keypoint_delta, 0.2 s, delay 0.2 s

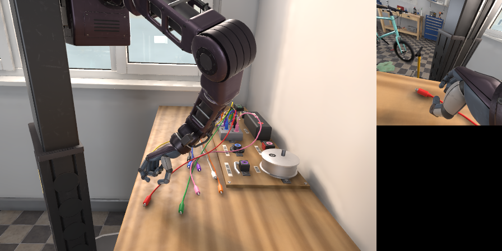R -80 384 557, -12 90 -42, -96 0 28, 11, tips 14 22 91, 14 56 92, 5 37 62, -9 34 56, -18 33 50. Base. Camera 420, 1 36 93, 100 -3 0

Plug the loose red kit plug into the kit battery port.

R486525473504500498504500496t500500500i499500500m500500500r500500500l501500500 B500500500
